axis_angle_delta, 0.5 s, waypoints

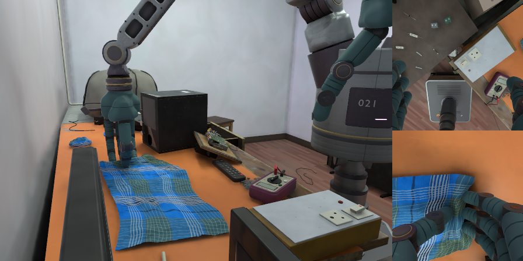R 520 -802 789, 1 1 -100, -74 -67 -1, 17, tips 0 -24 232, 37 23 234, 0 21 234, -37 21 234. L 717 -98 1029, 0 0 -100, 0 -100 0, 202, tips 0 120 232, 37 -117 234, 0 -117 234, -37 -117 234. Camera 1294 -272 1117, -92 -32 -25, -33 94 0

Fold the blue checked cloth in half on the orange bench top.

right position: -0.1 0.0 -0.3; rotation: 0.49 0.84 -0.22 0.1; gripper: 0.3; thumb: 0.0 0.7 0.0; index: 0.0 -0.7 0.0; middle: 0.0 -0.7 0.0; ring: 0.0 -0.9 0.0
left position: 0.0 0.0 0.0; rotation: -0.63 -0.78 0.02 0.1
